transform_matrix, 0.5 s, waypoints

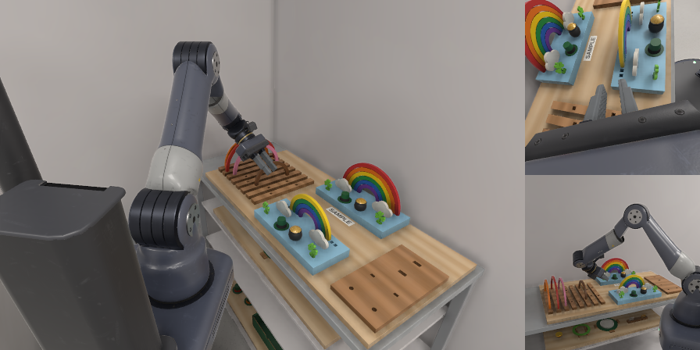R 507 -145 151, -35 -68 -64, -89 46 0, 22. Base. Camera -393 -279 640, 86 15 -49, 17 -99 -1
matrix: -0.296 -0.889 -0.349 0.507 -0.567 0.458 -0.685 -0.145 0.769 -0.004 -0.640 0.151; gripper: 0.022
base: 0.000 0.000 0.000

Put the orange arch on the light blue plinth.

matrix: 0.058 -0.995 0.083 0.601 -0.627 -0.101 -0.772 -0.030 0.777 -0.007 -0.630 0.147
